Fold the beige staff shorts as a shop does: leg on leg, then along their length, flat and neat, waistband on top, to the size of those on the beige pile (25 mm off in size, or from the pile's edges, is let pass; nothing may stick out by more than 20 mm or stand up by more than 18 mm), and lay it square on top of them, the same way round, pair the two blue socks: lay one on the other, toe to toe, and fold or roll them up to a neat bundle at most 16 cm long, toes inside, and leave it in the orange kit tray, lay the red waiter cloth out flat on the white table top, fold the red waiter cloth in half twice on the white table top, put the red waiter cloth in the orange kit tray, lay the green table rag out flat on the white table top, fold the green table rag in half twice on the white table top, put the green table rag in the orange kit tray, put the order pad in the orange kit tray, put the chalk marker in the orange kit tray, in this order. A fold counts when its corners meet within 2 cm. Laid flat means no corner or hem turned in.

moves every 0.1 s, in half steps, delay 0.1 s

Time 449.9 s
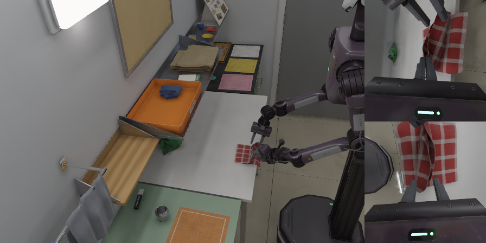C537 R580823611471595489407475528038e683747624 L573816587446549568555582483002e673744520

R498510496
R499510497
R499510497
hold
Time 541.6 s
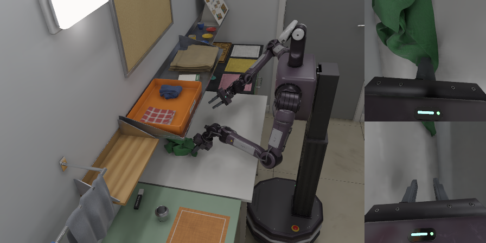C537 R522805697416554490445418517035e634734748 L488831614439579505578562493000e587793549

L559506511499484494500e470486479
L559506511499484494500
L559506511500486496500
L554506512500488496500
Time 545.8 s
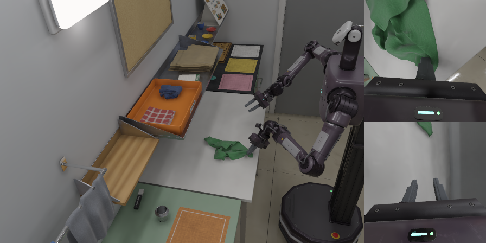C537 R579805679416554490445418517035e691734730 L568831602443582493581558510000e627782521

Le501500498
hold
hold
Le494500506
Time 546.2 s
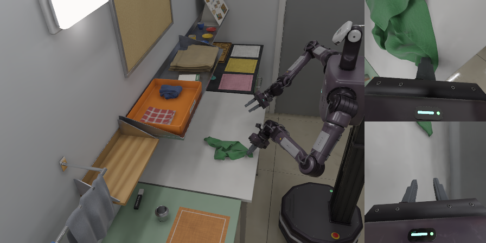C537 R579805679416554490445418517035e691734730 L568831602443582493581558510000e627781520

hold
L500500496e491500511
L504500498501496498500e496504514
L507500497501492498500
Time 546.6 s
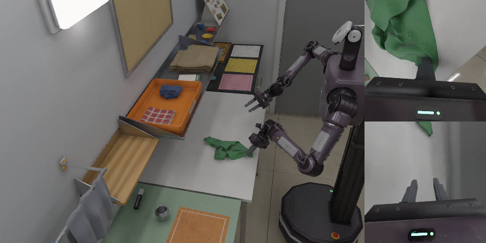C537 R579805679416554490445418517035e691734730 L568831602442582493581558510000e625781520

L512500496500488500500
L516500493498484499500
L519500493500480500500
L520500491500476500500
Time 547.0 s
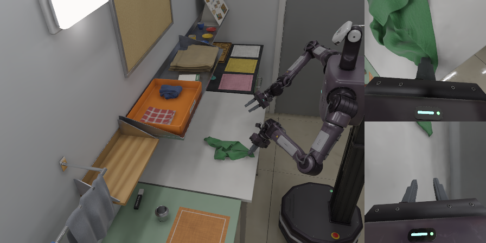C537 R579805679416554490445418517035e691734730 L570831602444582488580557517000e626782523

L520500491500474500500
L520500491500474500500
L522500490500476500500
L522500490500478500500
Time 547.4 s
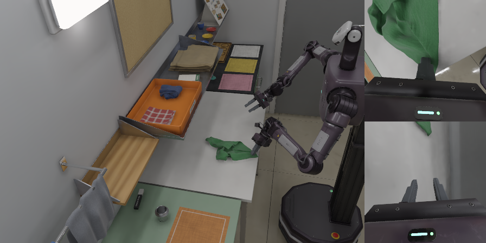C537 R579805679416554490445418517035e691734730 L574831600447582478575557532000e628785526

L520500491500480500500
L516500493500482500500
L510500495500486500500
L506500494500492500500
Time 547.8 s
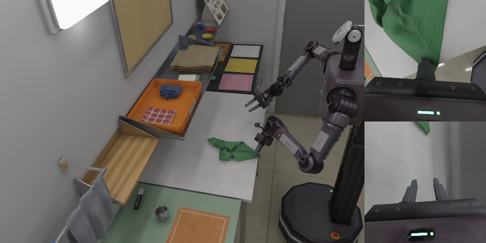C537 R579805679416554490445418517035e691734730 L578831599451582470569557543000e629786529

hold
hold
L501500498
hold
Le506506509
